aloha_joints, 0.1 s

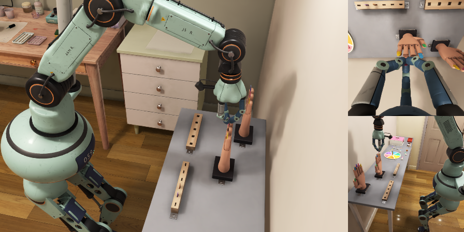R joints -4 24 79 -1 64 -57, 557 34 252, 7 0 -100, 48 88 4, 0, tips 0 -7 146, 6 4 146, -8 4 147. Torso joints 257. Base. Camera 589 -789 938, -19 74 -64, 97 25 1
[-0.063, 0.421, 1.372, -0.013, 1.125, -1.002, 0.00, 0.000, -0.007, 0.146, 0.006, 0.004, 0.146, -0.008, 0.004, 0.147, 0.257, 0.000, 0.000, 0.000]

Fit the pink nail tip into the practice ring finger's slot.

[-0.063, 0.426, 1.386, -0.013, 1.104, -1.002, 0.00, 0.000, 0.000, 0.142, -0.005, -0.003, 0.140, 0.004, -0.002, 0.140, 0.257, 0.000, 0.000, 0.000]
